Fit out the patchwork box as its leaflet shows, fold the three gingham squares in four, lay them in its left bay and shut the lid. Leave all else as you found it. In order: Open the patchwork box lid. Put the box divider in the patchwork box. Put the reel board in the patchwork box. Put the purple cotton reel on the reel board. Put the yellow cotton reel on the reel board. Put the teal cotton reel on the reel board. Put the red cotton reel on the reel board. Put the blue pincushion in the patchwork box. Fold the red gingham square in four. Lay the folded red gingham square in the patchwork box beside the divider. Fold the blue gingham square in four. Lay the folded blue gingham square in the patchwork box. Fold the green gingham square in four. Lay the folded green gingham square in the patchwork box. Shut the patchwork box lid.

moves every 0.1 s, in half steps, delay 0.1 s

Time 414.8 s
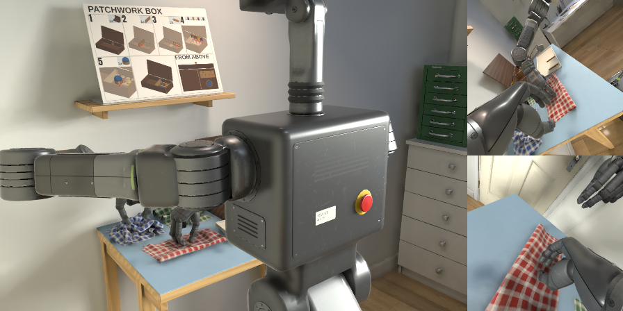C515 R465646546498600498419497442017t515532624i524564625m506564625r490540562l479539556e557578549 L434614520511599508420514442034t515478624i523429626m506429625r490460566l478461560e410554430

Rt500501500i500499500m500498499r500500503l500500503
R503502500t501508498i499496499m500495498r500501501l500500501
Rt501515496i499493498m500492497r500501498l500501498
Rt502516496i499493498m500493498r500500497l501500497
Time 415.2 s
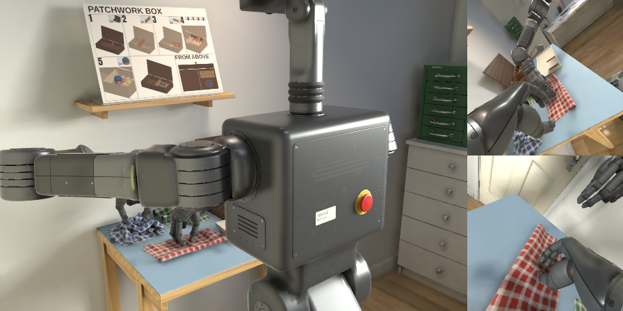C515 R465646546498600498419497442012t515535623i523562625m506561624r490540565l479539559e557578549 L434614520511599508420514442034t515478624i523429626m506429625r490460566l478461560e410554430

Rt501510497r500500497l501501497
Rt500503499r500500497l501501498
Rt500505498i500496499m500496499l500500498
Rr500500497l500500498
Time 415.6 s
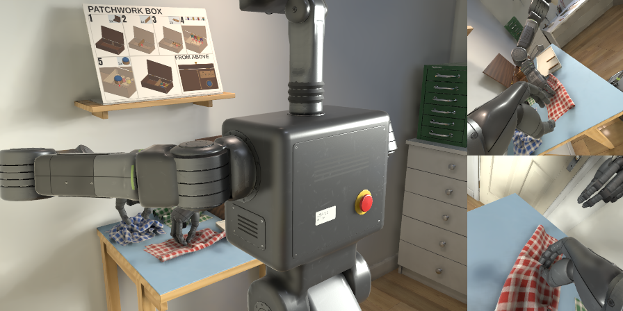C515 R465647546498600498419497442000t516544621i523558624m506557623r491540561l479540555e557578549 L434615520511599508420514442034t515478624i523429626m506429625r490460566l478461560e410554430

Rt500506498i499495499l500500498
R503500500m499496499r499501497l500501498
Rt500507498l500501498
Rm499495498
Rt500508497i500495498r500501499l500501499
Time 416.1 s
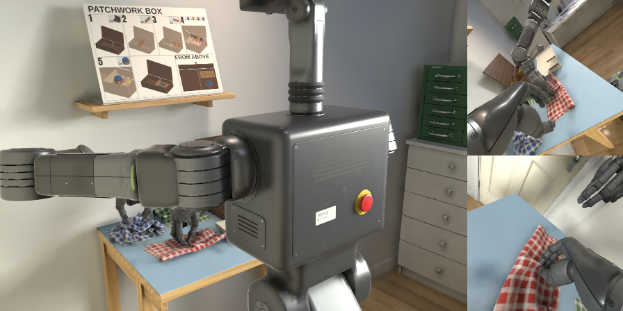C515 R465647546498600498419497441000t517544621i523557624m506556624r490541557l479541552e557578549 L434614520511599508420514442034t515478624i523429626m506429625r490460566l478461560e410554430

Ri500494498r500502499
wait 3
R504498498
R504494498
R501486499m500496499e499486504
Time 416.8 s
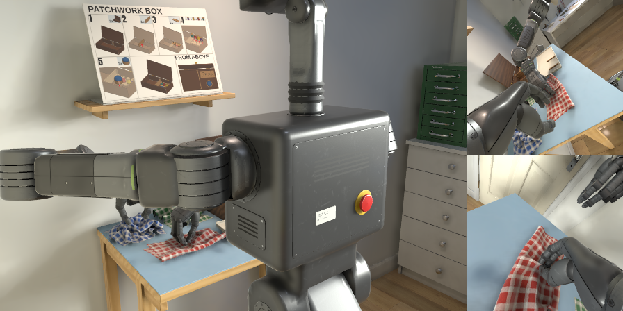C515 R465647546498600498419497442000t517544621i524557624m505555623r490543556l478542551e557578549 L434615520511599508420514442034t515478624i523429626m506429625r490460566l478461560e410554430

R501480499
R501476499
R501476499t500508497
R501476499
